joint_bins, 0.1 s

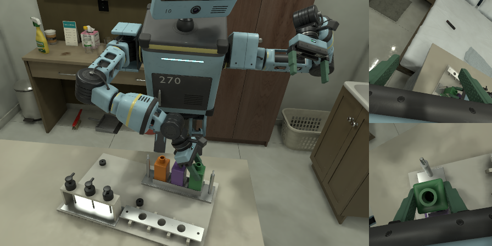R joints 109 13 -105 93 -96 44 7, 480 95 117, 13 50 -86, 97 -24 0, 48. L joints 44 88 28 132 89 -91 -121, 384 405 481, 79 -1 -61, 18 -95 24, 110. Torso joints 456. Base. Camera 1150 35 807, -81 -1 -58, -5 100 6

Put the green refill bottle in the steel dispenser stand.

127 128 127 127 127 127 128 100 128 128 128 128 128 128 128 255 128 128 128 128
